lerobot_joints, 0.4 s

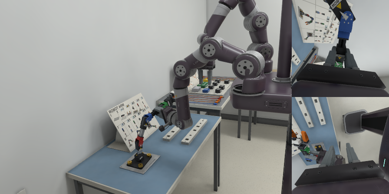R joints -35 11 8 127 0 34 -55, 303 -23 443, -1 0 -100, -100 0 1, 37. L joints -5 65 47 73 -21 -94 -74, 554 69 279, 90 -43 0, 13 27 96, 29. Torso joints 853. Base. Camera -77 1211 762, 50 -82 -29, -86 -50 -8
{"right_j1.pos": -34.6, "right_j2.pos": 10.6, "right_j3.pos": 8.2, "right_j4.pos": 127.2, "right_j5.pos": -0.2, "right_j6.pos": 34.4, "right_j7.pos": -55.0, "right_grip.pos": 40, "left_j1.pos": -4.7, "left_j2.pos": 65.2, "left_j3.pos": 46.5, "left_j4.pos": 72.9, "left_j5.pos": -20.9, "left_j6.pos": -94.5, "left_j7.pos": -74.5, "left_grip.pos": 30, "t1.pos": 853.4, "forward.pos": 0.0, "left.pos": 0.0, "turn_left.pos": 0.0}

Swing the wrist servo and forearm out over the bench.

{"right_j1.pos": -34.6, "right_j2.pos": 10.6, "right_j3.pos": 8.2, "right_j4.pos": 127.2, "right_j5.pos": -0.2, "right_j6.pos": 34.4, "right_j7.pos": -55.0, "right_grip.pos": 40, "left_j1.pos": -3.7, "left_j2.pos": 69.4, "left_j3.pos": 47.3, "left_j4.pos": 69.0, "left_j5.pos": -25.6, "left_j6.pos": -94.6, "left_j7.pos": -88.4, "left_grip.pos": 10, "t1.pos": 853.4, "forward.pos": -0.2, "left.pos": -0.1, "turn_left.pos": 0.0}
